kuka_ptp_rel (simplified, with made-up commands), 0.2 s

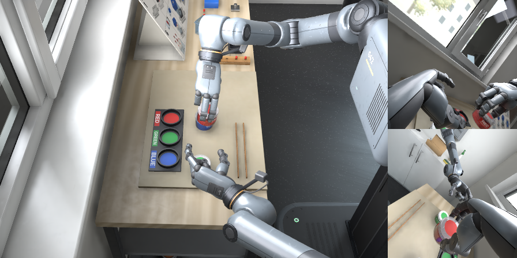R joints 29 42 -18 120 77 -85 -33, 518 -106 926, 13 4 -99, 9 99 5, 52, tips 20 13 124, 27 83 125, 6 80 124, -14 43 56. L joints 32 69 -55 106 -133 -16 -86, 531 45 919, 9 -98 -18, -98 -6 -20, 47, tips 16 -3 123, 27 -89 125, 6 -44 74, -13 -40 66. Torso joints 589. Camera 565 736 1818, -1 -65 -76, -100 1 0

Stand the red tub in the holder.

R: PTP_REL {A1 -0.65, A2 0.35, A3 0.25, A4 -5.13, A5 -5.43, A6 3.13, A7 6.35}
R: GRIP(37.2)
L: PTP_REL {A1 4.58, A2 1.12, A3 -3.87, A4 -2.13, A5 -3.14, A6 -2.50, A7 4.77}
L: GRIP(47.2)
L: SET_ring({ring_x 0.2, ring_y 0.3, ring_z 1.2})
